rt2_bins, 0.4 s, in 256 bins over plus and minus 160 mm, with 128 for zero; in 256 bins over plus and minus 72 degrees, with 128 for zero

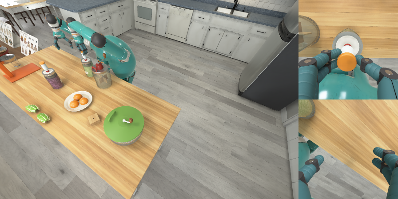R 323 -274 230, 0 0 -100, 71 -71 0, 95, tips 0 -57 146, 12 55 146, -12 55 146. L 294 -47 246, 2 1 -100, 0 -100 -1, 25, tips 0 21 146, 12 -21 147, -12 -22 146. Base. Camera 821 987 854, -55 -33 -77, -56 83 5

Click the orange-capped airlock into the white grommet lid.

0 128 128 128 128 128 128 62 128 128 128 128 128 128 128 128 128 128 128 129 128 128 128 194 128 134 129 128 123 129 128 123 129 128 128 128
